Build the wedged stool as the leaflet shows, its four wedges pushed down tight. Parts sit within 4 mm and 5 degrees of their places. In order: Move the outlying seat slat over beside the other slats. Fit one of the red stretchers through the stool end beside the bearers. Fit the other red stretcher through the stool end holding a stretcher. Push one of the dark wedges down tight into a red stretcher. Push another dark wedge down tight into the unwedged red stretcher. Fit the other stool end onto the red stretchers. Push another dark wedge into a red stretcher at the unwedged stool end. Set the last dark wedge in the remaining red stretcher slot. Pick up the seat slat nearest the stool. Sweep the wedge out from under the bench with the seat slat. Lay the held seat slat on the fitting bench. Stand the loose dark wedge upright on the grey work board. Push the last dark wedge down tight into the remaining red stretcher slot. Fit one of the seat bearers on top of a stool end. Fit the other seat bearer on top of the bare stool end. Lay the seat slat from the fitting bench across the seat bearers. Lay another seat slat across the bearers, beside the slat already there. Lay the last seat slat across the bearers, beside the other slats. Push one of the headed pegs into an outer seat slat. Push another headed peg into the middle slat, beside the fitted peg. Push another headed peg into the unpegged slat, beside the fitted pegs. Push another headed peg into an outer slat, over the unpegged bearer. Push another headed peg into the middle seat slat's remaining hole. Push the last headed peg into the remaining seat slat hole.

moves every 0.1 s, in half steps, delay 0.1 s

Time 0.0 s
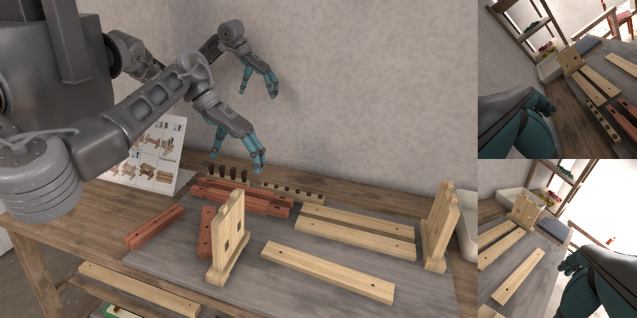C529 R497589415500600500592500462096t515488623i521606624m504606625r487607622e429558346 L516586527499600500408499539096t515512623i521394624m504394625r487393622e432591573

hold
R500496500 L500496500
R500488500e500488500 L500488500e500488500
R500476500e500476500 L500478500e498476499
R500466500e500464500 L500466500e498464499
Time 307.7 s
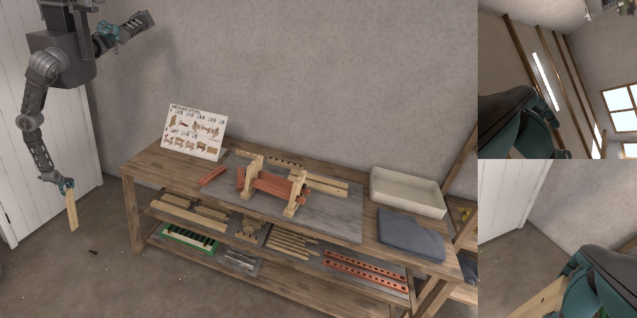C532 R251817626500600500523500597034t515514624i515581625m506545562r490543555e244680598 L367565587562500421569547554022t516479624i515428625m507457574r490460566e363567729

hold
hold
R516484492
R534468481500502500500
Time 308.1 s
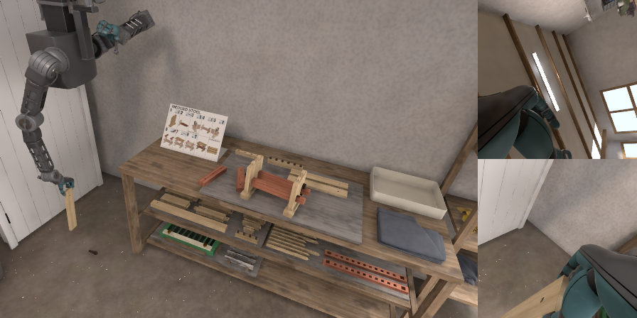C532 R251816626499600500523500597034t515514624i515581625m506545562r490543555e243679597 L367565587562500421569547554022t516479624i515428625m507457574r490460566e363567729

R548454472
R554448473500502500500
R559444472501502498500
R557444472501504498500
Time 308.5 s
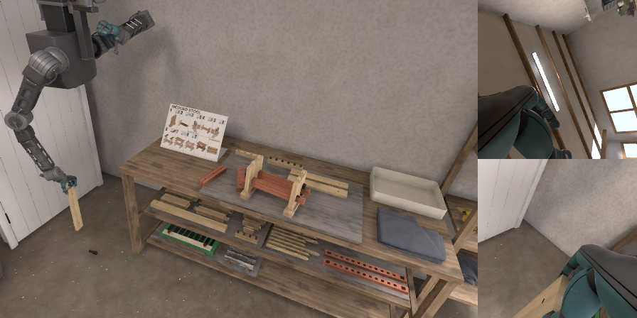C532 R262805620500600500524500597034t515514624i515581625m506545562r490543555e234672587 L367565587562500421569547554022t516479624i515428625m507457574r490460566e363567729

R558444470500504500500
R560444470500504500500
R560444470
R560444470500504500500
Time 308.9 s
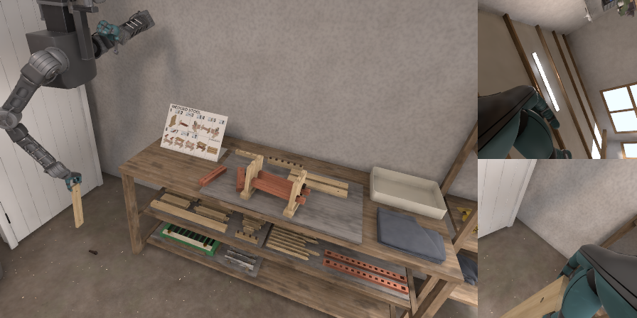C532 R273795614500600500526500597034t515514624i515581625m506545562r490543555e231667577 L367565587562500421569547554022t516479624i515428625m507457574r490460566e363567729

R559444472
R559444472
R560444470501504498500
R558444470
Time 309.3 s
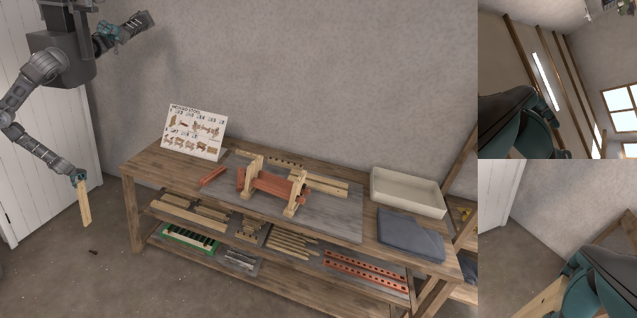C532 R285783608500600500527500596034t515514624i515581625m506545562r490543555e230663569 L367565587562500421569547554022t516479624i515428625m507457574r490460566e363567729

R558444470
R560446470500502500500
R560446470500504500500
R559444472
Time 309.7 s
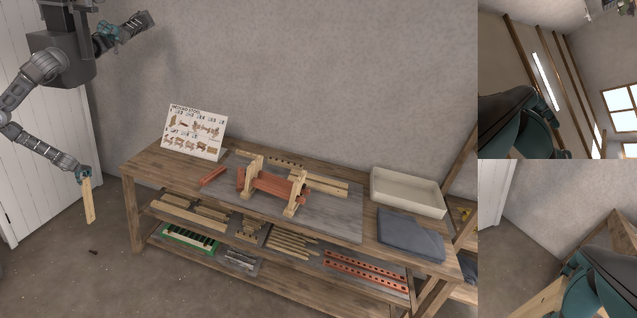C532 R297772602500600500530500595034t515514624i515581625m506545562r490543555e232661562 L367565587562500421569547554022t516479624i515428625m507457574r490460566e363567729

R560444470500504500500
R560444470e514496477
R558444470500502500500e515496480
R557444472500502500500
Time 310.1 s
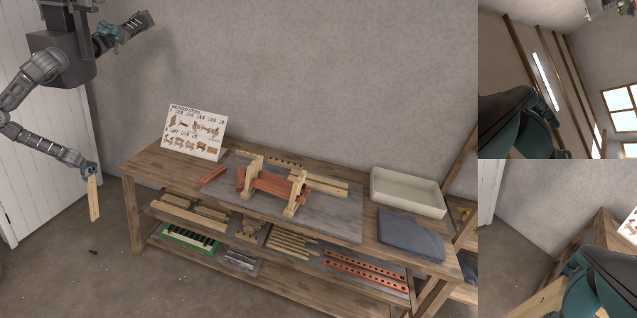C532 R310760596500600500532500595034t515514624i515581625m506545562r490543555e235659557 L367565587562500421569547554022t516479624i515428625m507457574r490460566e363567729

R557442472500504500500
R557440472
R554436475500504500500
R550434477
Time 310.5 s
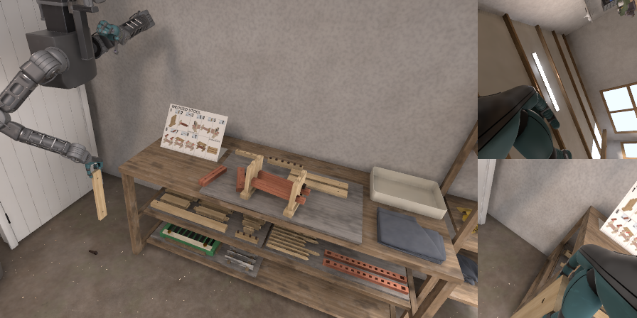C532 R321748590500600500534500594034t515514624i515581625m506545562r490543555e239658552 L367565587562500421569547554022t516479624i515428625m507457574r490460566e363567729

R547430480501502498500
R542428483
R538424486500502500500
R532428490e514492482
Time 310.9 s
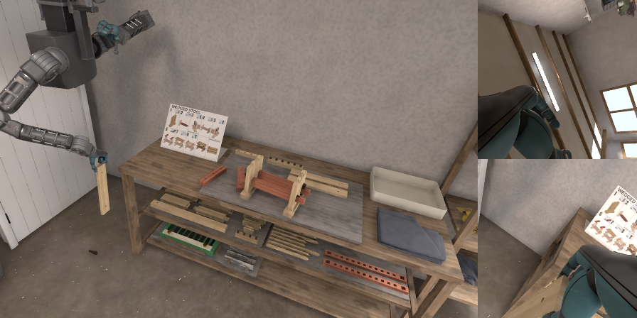C532 R330733586500600500535500594034t515514624i515581625m506545562r490543555e243655546 L367565587562500421569547554022t516479624i515428625m507457574r490460566e363567729

R520452493
hold
R500498500
hold
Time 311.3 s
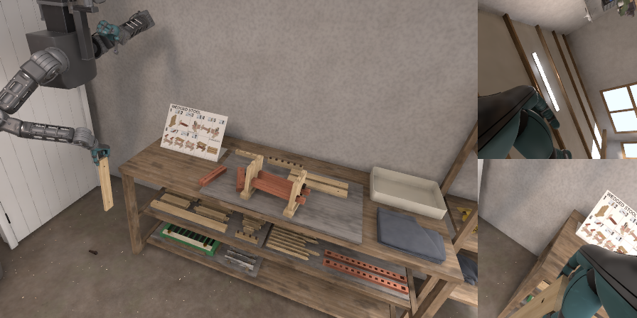C532 R334725585500600500536500593034t515514624i515581625m506545562r490543555e244655545 L367565587562500421569547554022t516479624i515428625m507457574r490460566e363567729

hold
hold
hold
R503498499
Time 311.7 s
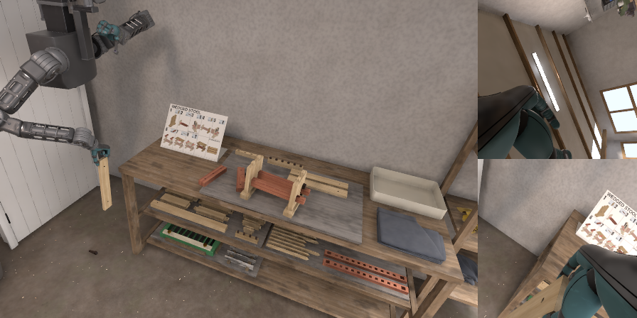C532 R334725585500600500536500593034t515514624i515581625m506545562r490543555e244655545 L367565587562500421569547554022t516479624i515428625m507457574r490460566e363567729

hold
hold
hold
R509466499
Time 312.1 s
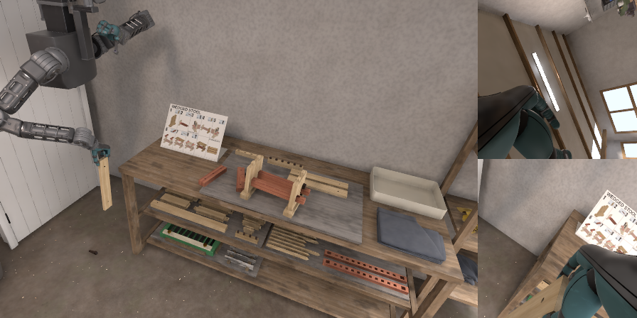C532 R334725585500600500536500593034t515514624i515581625m506545562r490543555e244655545 L367565587562500421569547554022t516479624i515428625m507457574r490460566e363567729

R520432498t500522496
R524414495
R520416498
R517416501
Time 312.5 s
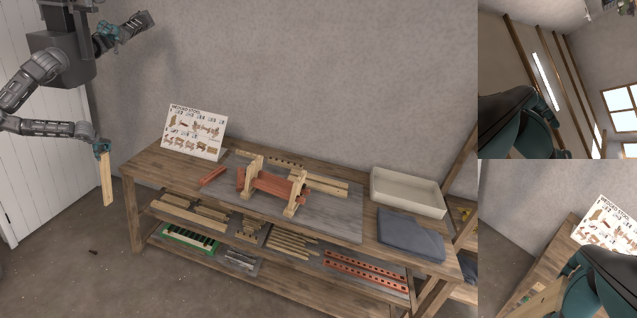C532 R338712584500600500536500593034t514514624i515581625m506545562r490543555e247652541 L367565587562500421569547554022t516479624i515428625m507457574r490460566e363567729

R518416499
R519416497
R520416499
R519414501
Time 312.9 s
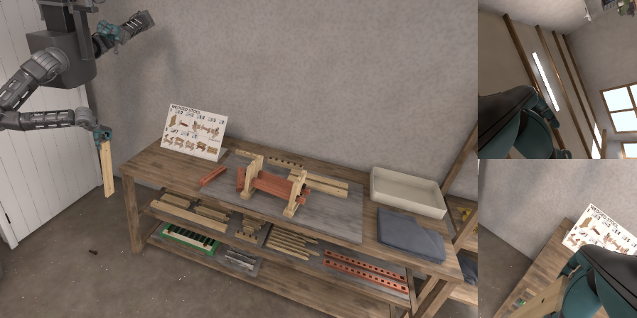C532 R342692584500600499536500593034t514514624i515581625m506545562r490543555e251649537 L367565587562500421569547554022t516479624i515428625m507457574r490460566e363567729

R518414499502500501500
R518416499
R519416501t503521496
R520420508
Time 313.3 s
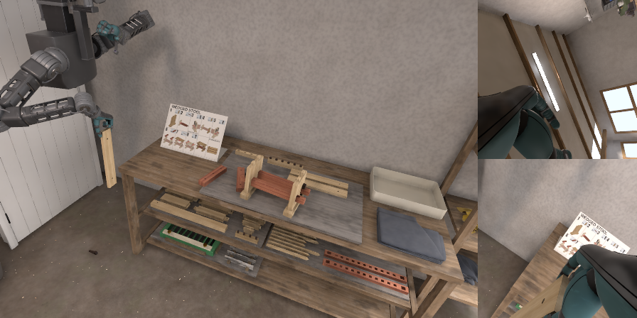C532 R346675584500600500535500594034t514514624i515581625m506545562r490543555e258646532 L367565587562500421569547554022t516479624i515428625m507457574r490460566e363567729

R521426517
R521446533
R522468546501500498500
R523488555
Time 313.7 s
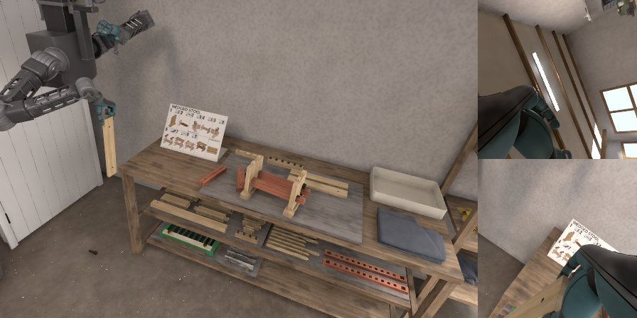C532 R349664589500600500535500594034t515514624i515581625m506545562r490543555e269638526 L367565587562500421569547554022t516479624i515428625m507457574r490460566e363567729

R521498559
R520502556e553456481
R518502557e556502499
R519502560501500498500e560546516
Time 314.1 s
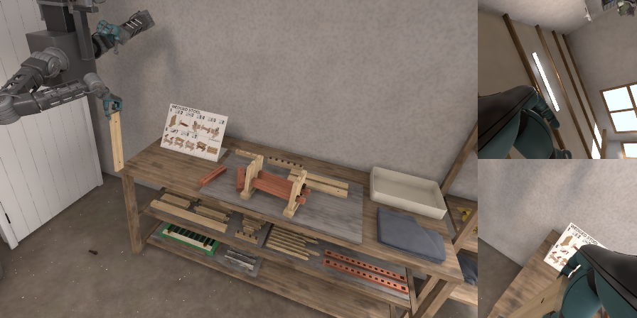C532 R353663600500600500535500594034t515514624i515581625m506545562r490543555e280631522 L367565587562500421569547554022t516479624i515428625m507457574r490460566e363567729

R520502562
R521502560
R519502560
R519504560
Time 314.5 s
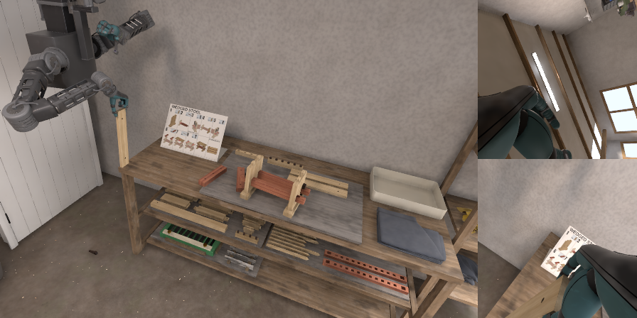C532 R357664613501600500535500594034t515514624i515581625m506545562r490543555e294644529 L367565587562500421569547554022t516479624i515428625m507457574r490460566e363567729

R518502557
R517502553
R515502543499500497500
R509500525
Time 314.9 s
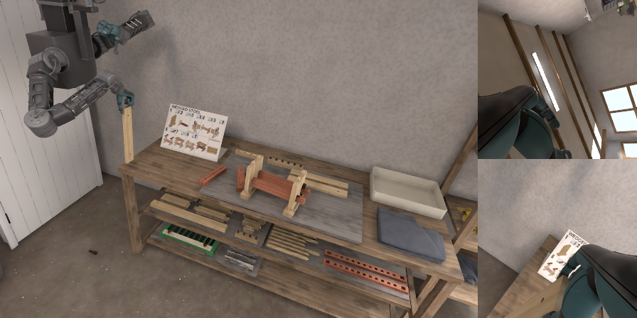C532 R361665626501600499535500594034t515514624i515581625m506545562r490543555e305652537 L367565587562500421569547554022t516479624i515428625m507457574r490460566e363567729

hold
hold
R498500499
hold
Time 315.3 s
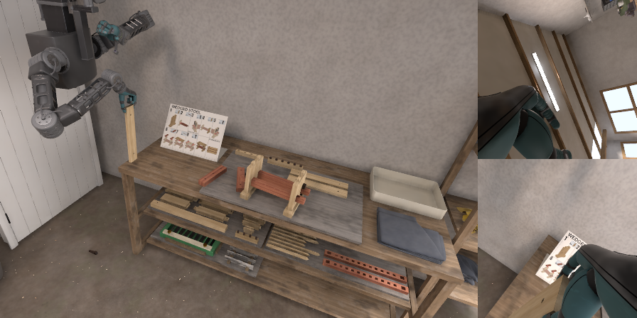C532 R362665627502600499535500594034t515514624i515581625m506545562r490543555e306652538 L367565587562500421569547554022t516479624i515428625m507457574r490460566e363567729

hold
R492508503
R482518508501502503500
R476524512
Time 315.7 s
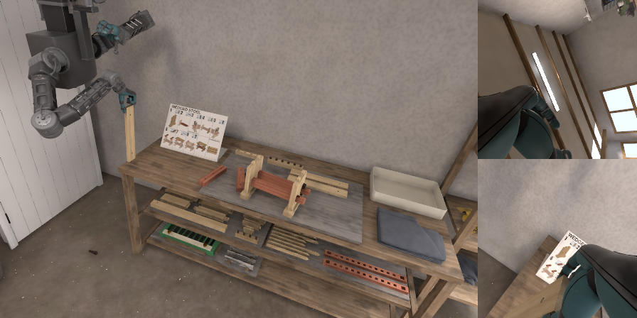C532 R360666627502600499535500594034t515514624i515581625m506545562r490543555e304653537 L367565587562500421569547554022t516479624i515428625m507457574r490460566e363567729

R478524512
R481524509
R489526506
R513520495
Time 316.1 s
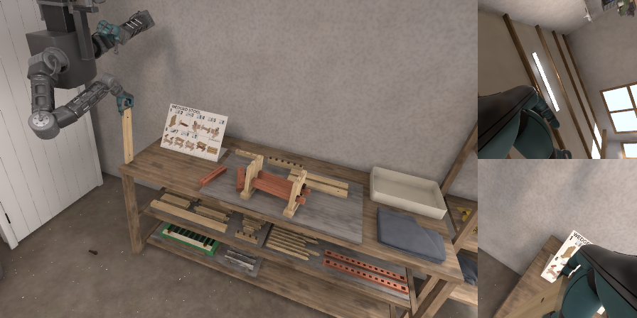C532 R356671630501600500536500593034t515514624i515581625m506545562r490543555e301654537 L367565587562500421569547554022t516479624i515428625m507457574r490460566e363567729

R541512484499500497500t500522496
R559508477
R564510476500500496500
R564512475498500495500
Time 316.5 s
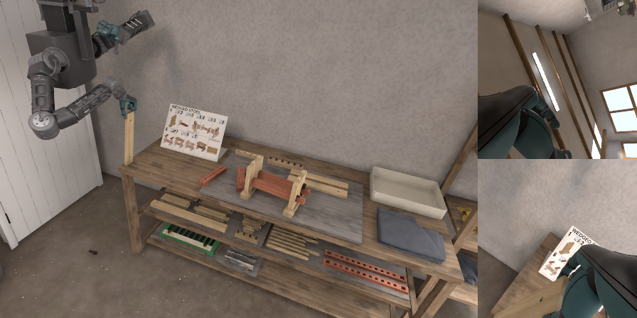C532 R365674626502600499536500593034t514514624i515581625m506545562r490543555e303654538 L367565587562500421569547554022t516479624i515428625m507457574r490460566e363567729

R564514475
R563520474497500497500
R562522476498500495500
R559526477498500495500
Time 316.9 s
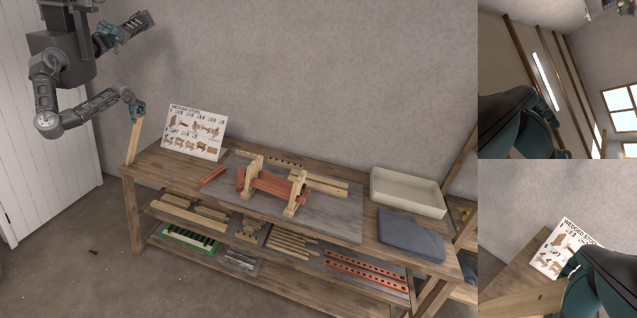C532 R378678621505600498536500593034t514514624i515581625m506545562r490543555e308655540 L367565587562500421569547554022t516479624i515428625m507457574r490460566e363567729

R557528478
R557532478500500496500
R555536477498500495500
R554540479498500495500t503521496
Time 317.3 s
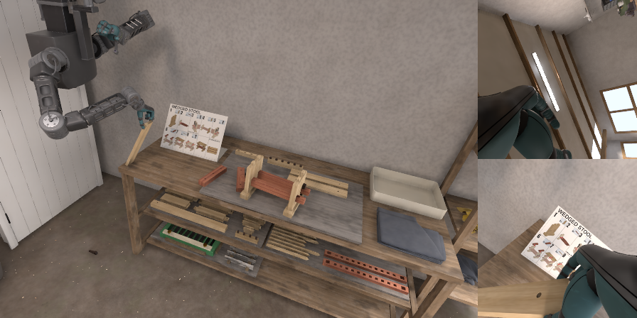C532 R391683616508600497536500593034t513514624i515581625m506545562r490543555e311656543 L367565587562500421569547554022t516479624i515428625m507457574r490460566e363567729

R551540480498500495500
R550542479498500495500
R549546481
R546550482498500495500
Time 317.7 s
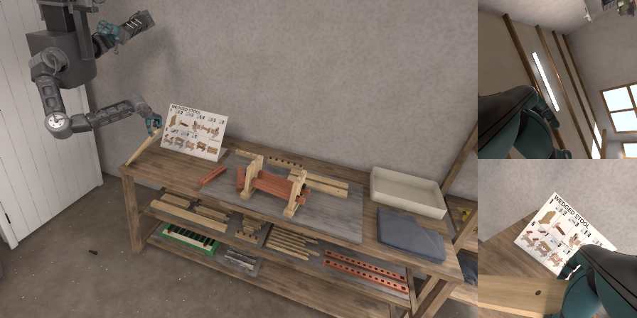C532 R402692612511599496535500593034t514514624i515581625m506545562r490543555e315658547 L367565587562500421569547554022t516479624i515428625m507457574r490460566e363567729

R545550484
R542552483498502495500
R542552483498502495500
R539554484498500495500
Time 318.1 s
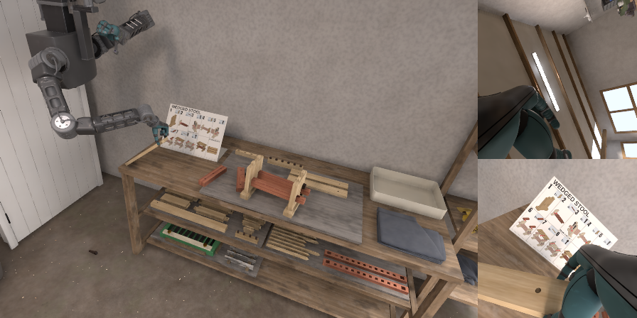C532 R413704608514599495536500593034t514514624i515581625m506545562r490543555e318660552 L367565587562500421569547554022t516479624i515428625m507457574r490460566e363567729

R538556486498500495500
R533560488498500495500
R531562487
R529562488498500495500
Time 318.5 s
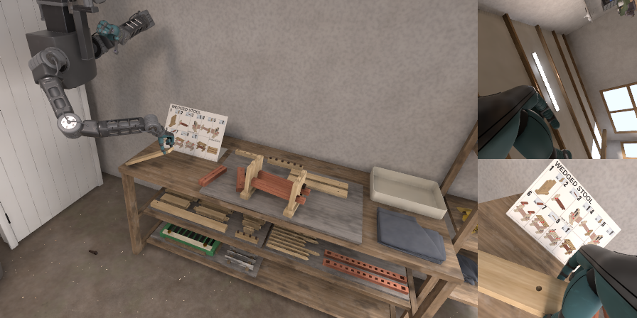C532 R419715605516599494536500593034t514514624i515581625m506545562r490543555e322662557 L367565587562500421569547554022t516479624i515428625m507457574r490460566e363567729

R528562490
R523564490498500495500
R521564491498500495500
R516564493498502495500
